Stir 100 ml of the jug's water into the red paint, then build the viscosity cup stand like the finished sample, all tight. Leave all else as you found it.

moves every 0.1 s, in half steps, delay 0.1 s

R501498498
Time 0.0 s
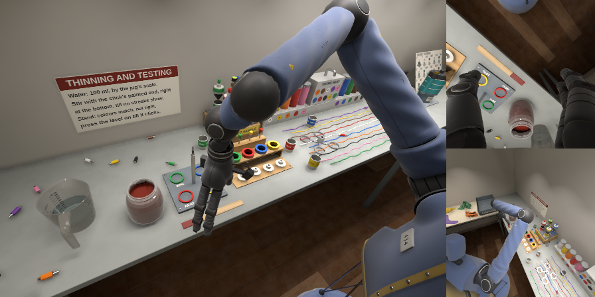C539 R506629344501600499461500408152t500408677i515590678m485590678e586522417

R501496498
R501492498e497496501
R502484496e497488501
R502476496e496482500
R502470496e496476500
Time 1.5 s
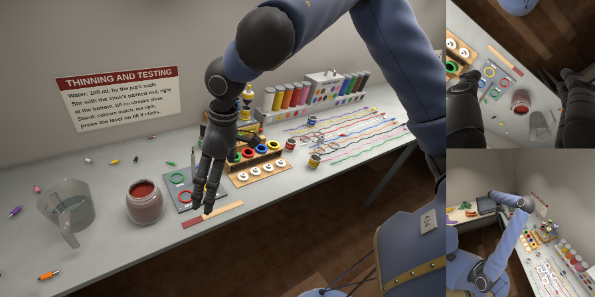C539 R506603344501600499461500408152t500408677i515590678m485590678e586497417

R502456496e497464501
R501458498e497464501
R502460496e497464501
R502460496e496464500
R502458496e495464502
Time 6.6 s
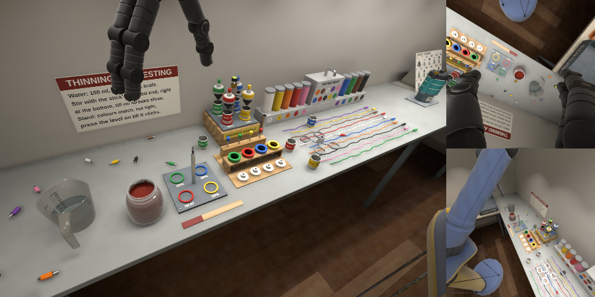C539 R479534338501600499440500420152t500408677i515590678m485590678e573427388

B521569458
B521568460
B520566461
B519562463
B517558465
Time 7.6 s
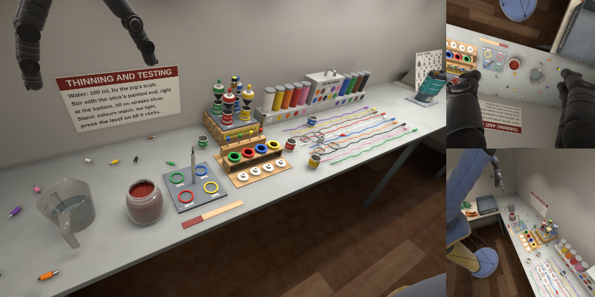C539 R451534338500600499422500438152t500408677i515590678m485590678e556427364

B505519488
B503512493
hold
hold
hold
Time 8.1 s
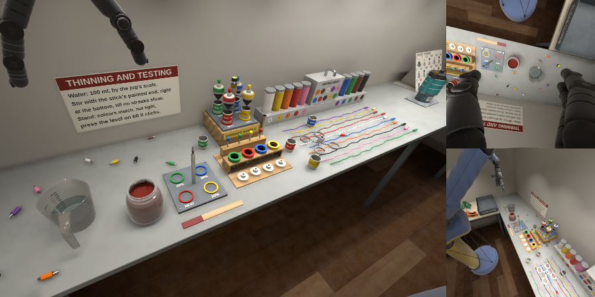C539 R447534339500600499420500440152t500408677i515590678m485590678e554427362

hold
hold
hold
hold
hold
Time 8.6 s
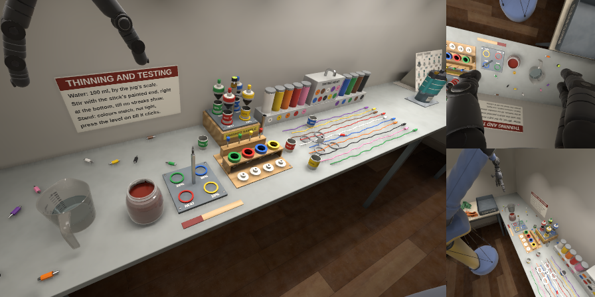C539 R447534339500600499420500440152t500408677i515590678m485590678e553427362

hold
Rt500499500i500501500m500501500
Rt500494497i500507497m500507497
Rt500485490i500516491m500516491
Rt500476483i500523485m500523485
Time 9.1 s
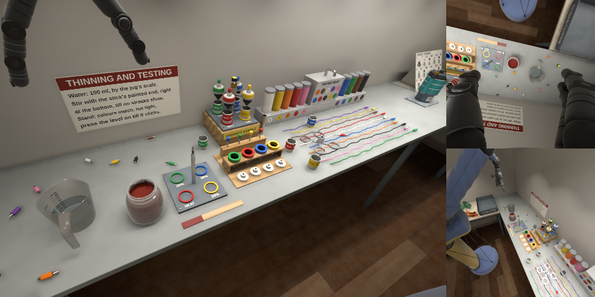C539 R448534339500600499420499440152t500405675i515594677m485594677e554427362

Rt500478483i500522485m500522485
hold
Rt500495495
Rt500499498
Ri500501499m500501499
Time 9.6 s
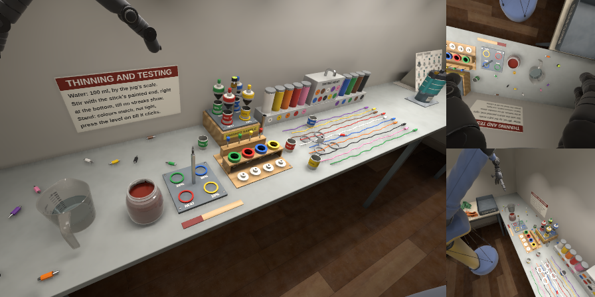C539 R448534339500600499420500440152t500381657i515618661m485618661e554427362

R496504495t500508507i500493503m500493503
R485520499t500512510i500487508m500487508
R470544502500502500500t500512510
R452572506502504501500t500501501i500500499m500500499
R439592508502504501500t500511506i500492504m500492504e431554510
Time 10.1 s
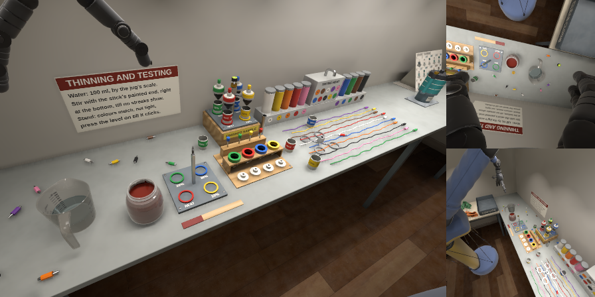C539 R442543340500600499419500441152t500392666i515607667m485607667e546432363

R434598508502504501500t500503502i500496503m500496503e425558508
R434598508502504501500t500511506i500490506m500490506e425564508
R437600507502504501500t500521509i500483508m500483508e428570507
R437600507503504504500t500496498i500502499m500502499e430570503
R436600509503504504500t500503502i500496502m500496502
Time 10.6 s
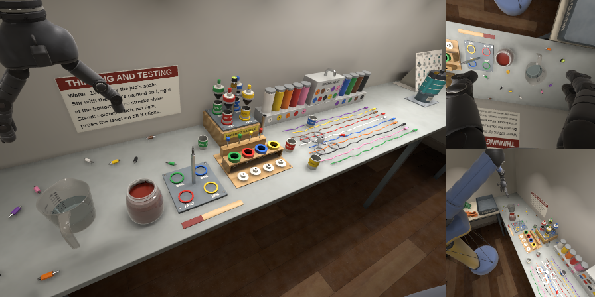C539 R424570344501600499417501445152t500408674i515595674m485595674e526449364

R433598510501504503500t500491497i500505499m500505499
R433600510501504503500t500493497i500505498m500505498
R433600510501504503500e430578487
R436600509502504501500
R434598508502504501500
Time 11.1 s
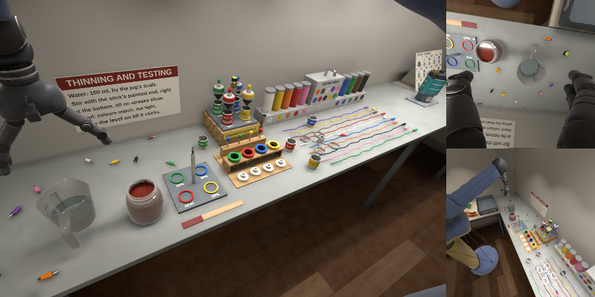C539 R407597347501600499415501448152t500395669i515603671m485603671e507468361

R434598508503504504500
R436598509503504504500e437590473
R446594507501504503500e442582469
R459582505
R478556502
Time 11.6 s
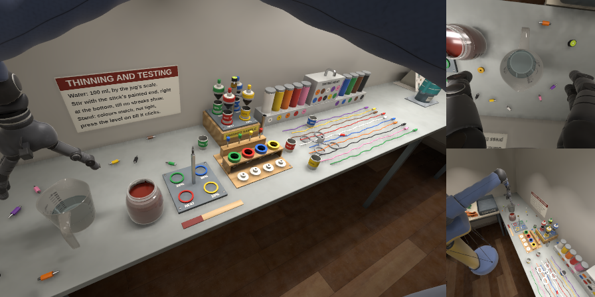C539 R392623350501600499413500451152t500395669i515603670m485603670e492490354

R494532499
R503514499
R503506499
hold
hold
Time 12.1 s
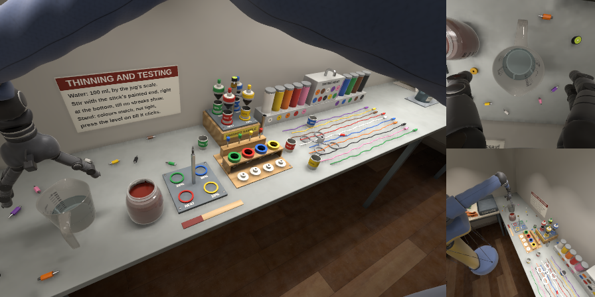C539 R391628350500600500413500451152t500395669i515603670m485603670e491493354

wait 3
R502496496
R503496495
hold
hold
R500514504502504501500t500505503i500498501m500498501e495534504
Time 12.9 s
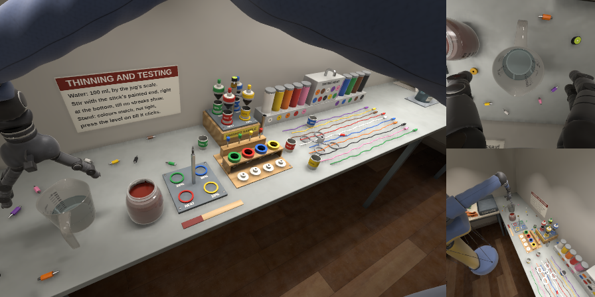C539 R391628349500600500413500451152t500395669i515603670m485603670e491493354

R501534510502506501500t500506503e495554509
R504558509500504500500t500516508i500489505m500489505e493568508
R502570505500502500500t500502501i500499500m500499500e488566498
R500578500t500513505i500491504m500491504e484566491
R499572497t500494497i500502500m500502500e487570491
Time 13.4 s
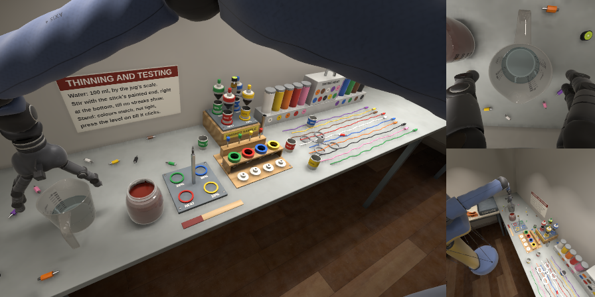C539 R392641352500600500412500453152t500405674i515597673m485597673e490508356

R502552496t500504502i500498501m500498501e496564500
R502532496t500516506i500488505m500488505e497546501
R501514498t500494498i500502500m500502500e496526500
R499510497t500490495e494518494
Rt500485493i500508497m500508497e495516497
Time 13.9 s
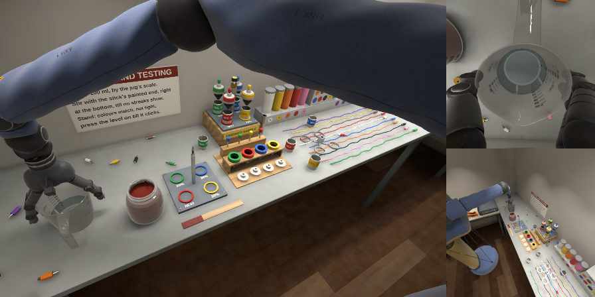C539 R392652352500600500412500453152t500407676i515594675m485595675e490516356

Rt500491495i500504498
Rt500499499
Rt500502501i500500499m500499500
Rt500504502i500499500
hold
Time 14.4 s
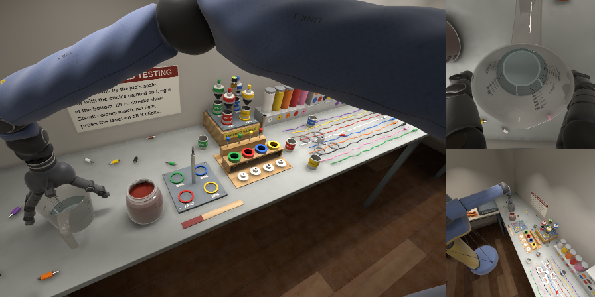C539 R392653352500600500412500453152t500398671i515599673m485599673e490517356

Rt500506504i500497503m500495503
Rt500500501m500496503
Rt500499499i500495503m500500501
Rt500507503i500495502m500497501
Rt500509504i500497501
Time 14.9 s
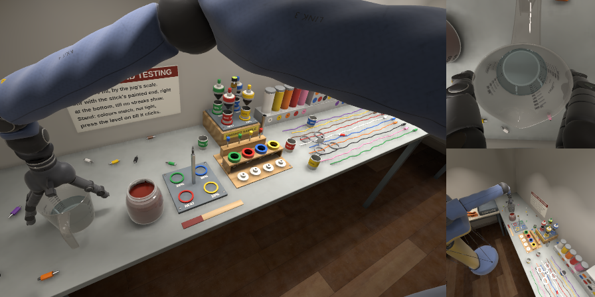C539 R392652352500600500412500453152t500400672i515596675m485597675e490517356

Rt500509505i500498501m500495502
Rt500506503i500498501
Ri500496501
Ri500496502
Rt500502500i500492502m500491502
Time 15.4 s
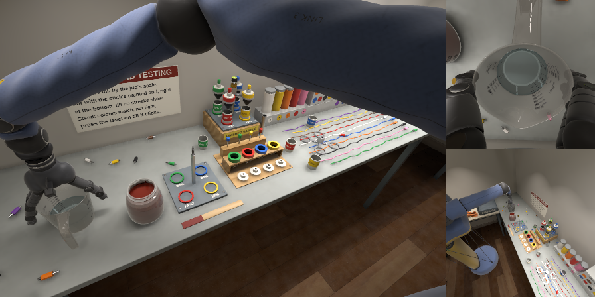C539 R392652352500600500412500453152t500405675i515594676m485595675e490517356

Rt500503501i500481506
Rt500518507i500475508
Ri500482506
Rt500518507i499487504m501497500
Ri499486504m501495501
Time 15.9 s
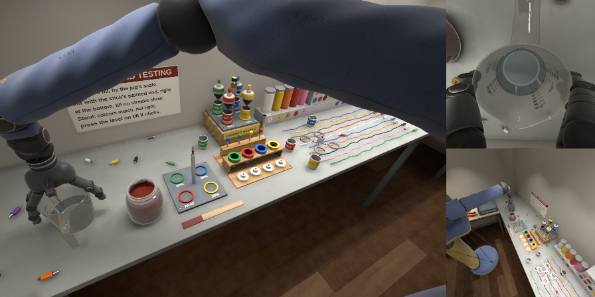C539 R392653352500600500412499453152t500411677i515585678m485587677e490517356

Rt500513505i499485505m501494501
Rt500511504i499485505m502495501
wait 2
Rt500500498i500490501m500484502
Rt500516505m500483503
Rt500521506m500487502
Rt500522507i500496501m500494502
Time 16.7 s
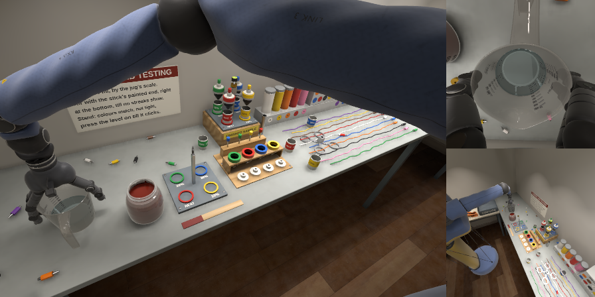C539 R392653352499600500412499453142t500413677i515580678m485576677e490517356

Rt500517505i500493501m501492502
Rt500513504i499490502m501489503
Ri499489502m501487503
Ri499491501m501487503
hold
